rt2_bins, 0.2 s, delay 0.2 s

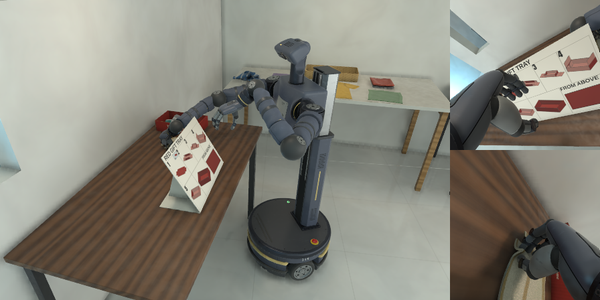R 699 -261 797, -21 -32 -92, 73 -68 7, 9, tips 16 39 121, 21 61 124, 4 66 124, -12 63 122, -28 65 109. L 460 171 1096, 13 -3 -99, -97 22 -14, 52, tips 15 -13 124, 21 -80 125, 4 -80 125, -13 -80 122, -28 -82 110. Base. Camera 753 1400 1703, -20 -84 -50, -97 24 -1

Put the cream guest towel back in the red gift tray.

0 127 129 129 127 127 129 255 128 130 127 128 127 127 128 127 127 128 127 128 128 127 128 128 128 128 128 128 128 117 128 128 128 128 128 128 128 128 128 128 128 128 128 128 128 128 128 128
